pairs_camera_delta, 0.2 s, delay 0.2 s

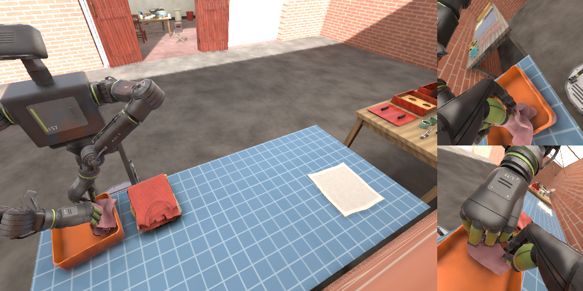R -472 274 748, 4 62 79, 82 -47 32, 1, tips 16 35 124, 22 52 126, 3 52 126, -13 47 122, -28 49 110. L -515 224 799, 12 76 64, 82 -43 36, 1, tips 12 -37 125, 20 -52 126, 5 -53 126, -13 -49 122, -28 -49 109. Base. Camera 1607, 0 -74 -68

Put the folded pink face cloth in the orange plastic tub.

R: position x=-9 y=+8 z=-1 rotation rx=+0.7 ry=+0.7 rz=-0.7 grip=-1 thumb thumb_x=+3 thumb_y=+32 thumb_z=-15 index index_x=-2 index_y=-22 index_z=-10 middle middle_x=+1 middle_y=-10 middle_z=-5 ring ring_x=+0 ring_y=+1 ring_z=+0 little little_x=+0 little_y=+0 little_z=+0 | L: position x=-9 y=+7 z=+0 rotation rx=+0.4 ry=+0.4 rz=-0.7 grip=-1 thumb thumb_x=+7 thumb_y=-33 thumb_z=-16 index index_x=-1 index_y=+17 index_z=-8 middle middle_x=+0 middle_y=+11 middle_z=-5 ring ring_x=+1 ring_y=+2 ring_z=-1 little little_x=+0 little_y=-1 little_z=+0 | base forward=+0 left=+0 turn_left=+0.0
